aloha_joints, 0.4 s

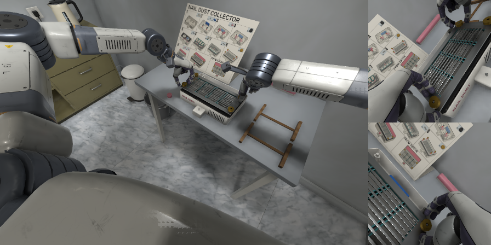R joints 98 20 -106 93 58 -69 84, 622 -25 95, 2 0 -100, 100 -2 2, 35, tips 15 22 124, 24 72 126, 7 72 125, -10 40 66, -21 39 59. L joints 105 54 -116 94 102 -38 -7, 609 237 97, 2 -1 -100, -75 66 -2, 34, tips 14 -22 124, 24 -71 125, 6 -72 125, -9 -40 66, -21 -39 58. Torso joints 599. Base. Head 23 54. Camera 117 29 520, 54 23 -81, 39 -92 0
[1.831, 0.948, -2.025, 1.646, 1.786, -0.657, -0.124, 0.36, 0.014, -0.022, 0.124, 0.024, -0.071, 0.125, 0.006, -0.072, 0.125, -0.009, -0.040, 0.066, -0.021, -0.039, 0.058, 1.713, 0.357, -1.848, 1.627, 1.012, -1.198, 1.470, 0.36, 0.015, 0.022, 0.124, 0.024, 0.072, 0.126, 0.007, 0.072, 0.125, -0.010, 0.040, 0.066, -0.021, 0.039, 0.059, 0.599, 0.000, 0.000, 0.000, 0.398, 0.949]

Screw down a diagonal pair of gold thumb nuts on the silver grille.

[1.829, 0.937, -2.001, 1.813, 1.144, -0.826, 0.905, 0.36, 0.014, -0.022, 0.124, 0.024, -0.071, 0.125, 0.006, -0.072, 0.125, -0.009, -0.040, 0.066, -0.021, -0.039, 0.059, 1.704, 0.473, -1.845, 1.608, 1.199, -0.839, 0.831, 0.36, 0.015, 0.023, 0.124, 0.024, 0.072, 0.125, 0.007, 0.072, 0.125, -0.010, 0.040, 0.066, -0.022, 0.039, 0.059, 0.598, 0.000, 0.000, 0.000, 0.398, 0.949]
